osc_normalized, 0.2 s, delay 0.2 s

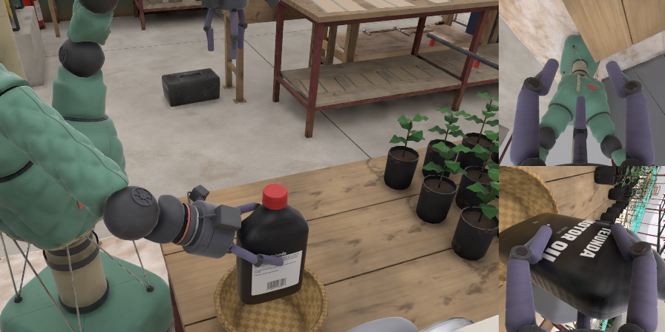R 772 -206 963, 62 60 -50, -4 66 75, 78. L 529 126 1159, -1 0 -100, 69 -73 -1, 66. Camera 968 -720 1494, -34 75 -56, 91 42 2

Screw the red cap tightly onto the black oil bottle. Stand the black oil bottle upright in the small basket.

[0.009, 0.003, -0.176, 0.000, 0.000, 0.000, -0.45, 0.000, 0.000, 0.000, 0.000, 0.000, 0.000, -0.29]
